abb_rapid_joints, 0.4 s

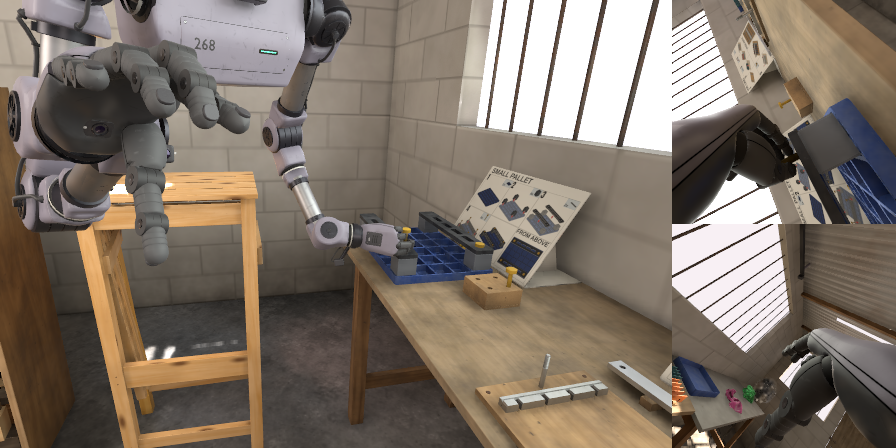R joints -15 10 136 0 -29 0, 484 -288 425, 83 -6 -56, 56 16 81, 96, tips 15 -12 123, 26 105 124, 5 106 125, -16 106 122, -40 102 103. L joints -44 9 82 -109 -61 64, 140 449 107, 0 99 -16, -100 0 -2, 9, tips 15 -35 125, 21 -59 125, 5 -59 125, -12 -43 56, -28 -40 51. Torso joints 643. Base. Camera 722 -386 482, -68 67 -31, 69 72 3
T_ROB_R: MoveAbsJ [-14.6,10.0,135.9,0.2,-28.6,0.0], vmax, fine, tool0;
T_ROB_R: g_MoveTo 96.0;
T_ROB_R: Set_thumb [15.0,-12.0,123.1];
T_ROB_R: Set_index [25.9,105.5,124.4];
T_ROB_R: Set_middle [5.0,106.3,125.3];
T_ROB_R: Set_ring [-16.1,106.2,121.7];
T_ROB_R: Set_little [-39.7,102.1,103.2];
T_ROB_L: MoveAbsJ [-44.1,9.0,81.8,-108.7,-61.3,64.2], vmax, fine, tool0;
T_ROB_L: g_MoveTo 9.3;
T_ROB_L: Set_thumb [15.2,-34.6,124.8];
T_ROB_L: Set_index [21.5,-58.9,125.5];
T_ROB_L: Set_middle [5.0,-58.9,124.8];
T_ROB_L: Set_ring [-11.8,-43.2,55.6];
T_ROB_L: Set_little [-27.8,-40.3,50.6];
Set_torso [643.4];
Set_base [0.0,0.0,0.0];

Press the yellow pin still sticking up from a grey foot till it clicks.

T_ROB_R: MoveAbsJ [-14.6,9.8,135.9,0.3,-28.6,-0.2], vmax, fine, tool0;
T_ROB_R: Set_thumb [15.0,-11.9,123.1];
T_ROB_R: Set_index [25.9,105.4,124.4];
T_ROB_R: Set_middle [5.0,106.2,125.3];
T_ROB_R: Set_ring [-16.1,106.2,121.8];
T_ROB_R: Set_little [-39.7,102.0,103.2];
T_ROB_L: MoveAbsJ [-46.5,5.9,87.1,-109.4,-59.7,61.5], vmax, fine, tool0;
T_ROB_L: g_MoveTo 21.9;
T_ROB_L: Set_thumb [15.2,-27.6,124.3];
T_ROB_L: Set_index [22.5,-64.6,125.5];
T_ROB_L: Set_middle [5.0,-65.7,124.8];
T_ROB_L: Set_ring [-11.7,-40.0,63.2];
T_ROB_L: Set_little [-27.1,-37.7,57.7];
Set_base [0.0,0.1,0.0];
